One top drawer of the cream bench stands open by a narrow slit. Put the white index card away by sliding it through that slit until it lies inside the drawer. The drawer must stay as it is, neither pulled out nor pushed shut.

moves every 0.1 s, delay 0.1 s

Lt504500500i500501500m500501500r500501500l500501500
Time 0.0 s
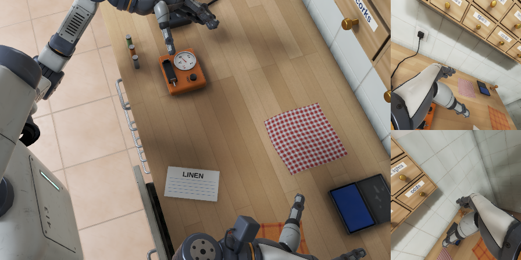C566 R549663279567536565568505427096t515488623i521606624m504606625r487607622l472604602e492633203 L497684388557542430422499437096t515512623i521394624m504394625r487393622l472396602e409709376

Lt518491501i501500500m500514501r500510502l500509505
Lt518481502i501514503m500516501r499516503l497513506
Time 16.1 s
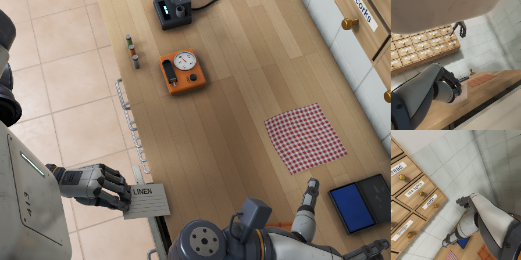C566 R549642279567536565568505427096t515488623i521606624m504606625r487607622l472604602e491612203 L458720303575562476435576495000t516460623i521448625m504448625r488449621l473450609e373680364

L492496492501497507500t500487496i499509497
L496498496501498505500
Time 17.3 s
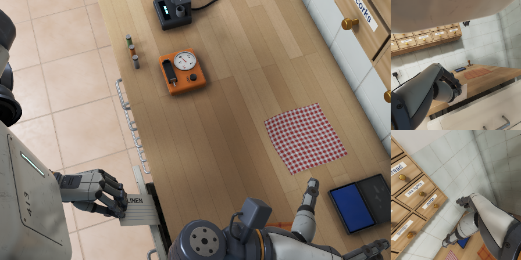C566 R549642279567537565568505427096t515488623i521606624m504606625r487607622l472604602e491612203 L456725301566569469425564482000t516460624i521448625m504448625r488449621l473450609e369679360

L506513502
L508513502500500500500
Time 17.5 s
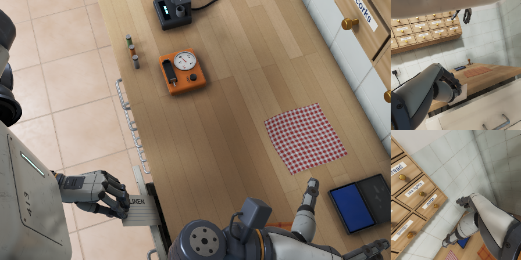C566 R549642279567537565568505427096t515488623i521606624m504606625r487607622l472604602e491612203 L457728302566569470425563481000t515460624i521448625m504448625r488449621l473450609e370680359

L509512502
L509512503
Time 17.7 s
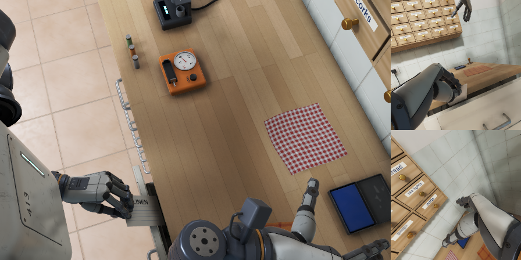C566 R549642279567537565568505427096t515488623i521606624m504606625r487607622l472604602e491612203 L459731302566569470425564481000t515460624i521448625m504448625r488449621l473450609e371682359

L508512503
L508512503
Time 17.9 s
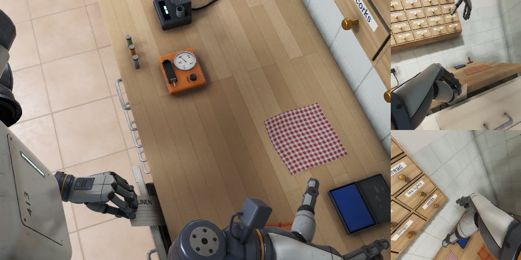C566 R549642279567537565568505427096t515488623i521606624m504606625r487607622l472604602e491612203 L461733303566569470425564481000t515460624i521448625m504448625r488449621l473450609e373684358

L509512502
L509512503
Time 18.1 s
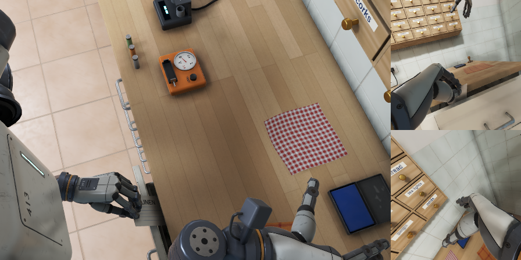C566 R549642279567537565568505427096t515488623i521606624m504606625r487607622l472604602e491612203 L463736304566569470425564481000t515460624i521448625m504448625r488449621l473450609e375685358

L509511503
L508510502t499488495i499510495r500502499
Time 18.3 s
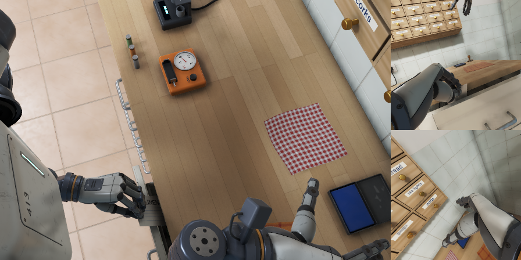C566 R549642279567537565568505427096t515488623i521606624m504606625r487607622l472604602e491612203 L465738304566569470425564481000t515460624i521448625m504448625r488449621l473450609e376687357

L507510502
L504506502
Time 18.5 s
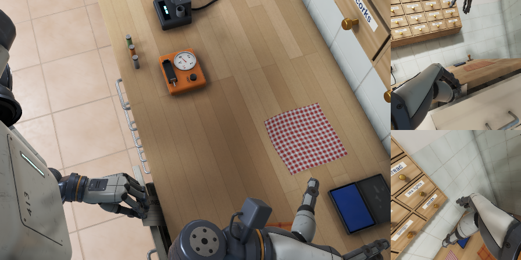C566 R549642279567537565568505427096t515488623i521606624m504606625r487607622l472604602e491612203 L467741305566569470425564481000t515461624i521449625m504448625r488449621l473450609e378688357

hold
L500500500
